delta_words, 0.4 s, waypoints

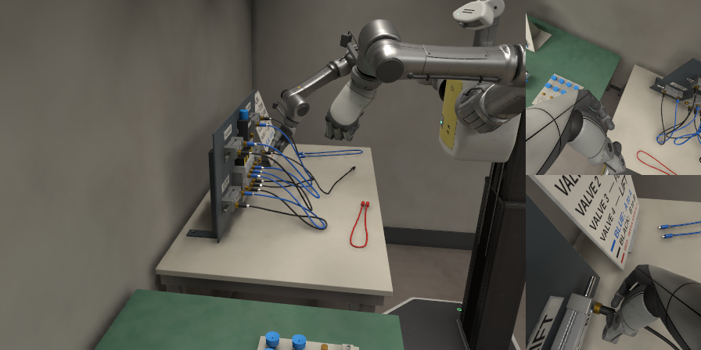R 28 642 1862, -57 71 -41, 14 57 81, 3, tips 17 37 122, 19 64 123, 7 48 67, -11 46 60. L 192 296 1034, 25 66 71, 67 -64 37, 12, tips 16 -31 122, 18 -71 124, 7 -47 80, -11 -43 71. Base. Camera 759, 0 37 93, 100 0 0

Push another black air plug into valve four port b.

R right 45 up 22 away 13 tipaway 2 cw 8 open 9t499494500i499507501m500499510r500498509 L right 0 open 1t500500500i500500500m500499500r500500500 B500500500
